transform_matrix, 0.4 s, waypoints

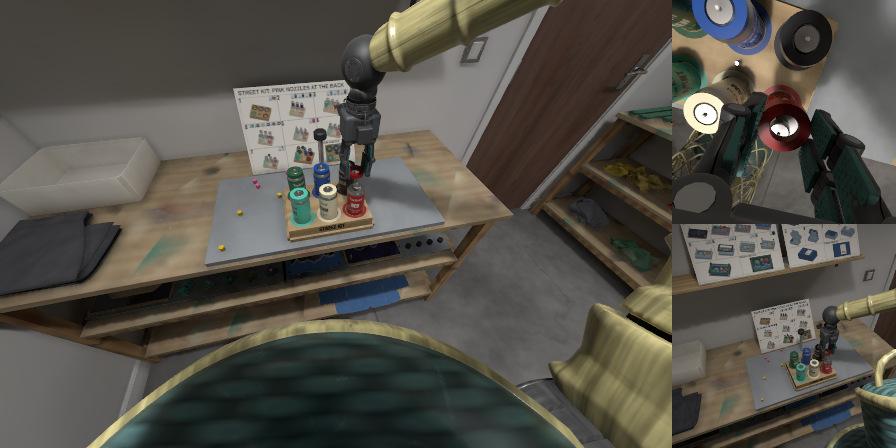R 629 -75 1020, 1 0 -100, 18 -98 0, 43. Camera 128 -3 1378, 65 -2 -76, -4 -100 0
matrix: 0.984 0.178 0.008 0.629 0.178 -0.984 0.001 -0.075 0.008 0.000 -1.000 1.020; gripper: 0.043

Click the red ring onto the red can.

matrix: 0.984 0.178 0.008 0.607 0.178 -0.984 0.001 -0.080 0.008 0.000 -1.000 1.005; gripper: 0.032
